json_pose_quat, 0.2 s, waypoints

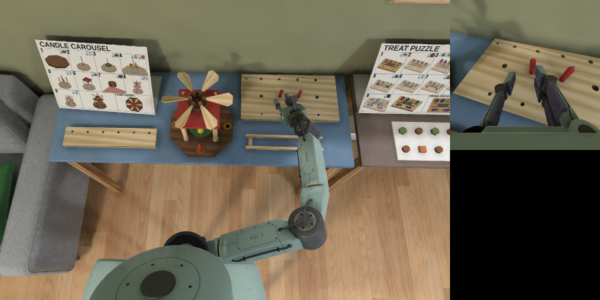R 839 -326 82, 78 23 -58, 28 -96 -1, 36. Base. Camera 215 -109 1236, 33 1 -94, 2 -100 0
{"arm": {"position": [0.839, -0.326, 0.082], "rotation": [0.068, -0.880, -0.124, -0.454], "gripper": 0.036}, "base": [0.000, 0.000, 0.000]}

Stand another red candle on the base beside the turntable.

{"arm": {"position": [0.854, -0.338, 0.083], "rotation": [0.060, -0.880, -0.119, -0.456]}}
